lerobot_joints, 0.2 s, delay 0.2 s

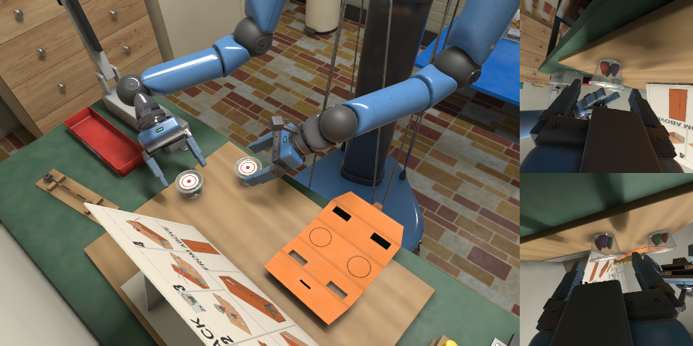R joints 38 17 76 55 -98 88, 533 -341 892, 41 71 -57, -86 51 0, 90. L joints -38 6 90 35 -51 136, 452 -197 892, 27 -77 -57, 94 33 0, 90. Torso joints 718. Camera 955 87 1573, -55 -30 -78, -40 92 -7
{"right_j1.pos": 38.1, "right_j2.pos": 16.6, "right_j3.pos": 75.6, "right_j4.pos": 55.0, "right_j5.pos": -97.6, "right_j6.pos": 87.6, "right_grip.pos": 96, "left_j1.pos": -37.6, "left_j2.pos": 5.7, "left_j3.pos": 90.1, "left_j4.pos": 35.0, "left_j5.pos": -51.3, "left_j6.pos": 135.8, "left_grip.pos": 96, "t1.pos": 718.0}

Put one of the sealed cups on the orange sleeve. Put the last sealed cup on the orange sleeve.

{"right_j1.pos": 34.1, "right_j2.pos": 16.3, "right_j3.pos": 71.2, "right_j4.pos": 54.6, "right_j5.pos": -91.2, "right_j6.pos": 85.8, "right_grip.pos": 90, "left_j1.pos": -39.8, "left_j2.pos": 9.9, "left_j3.pos": 79.8, "left_j4.pos": 36.7, "left_j5.pos": -45.1, "left_j6.pos": 133.3, "left_grip.pos": 89, "t1.pos": 718.0}
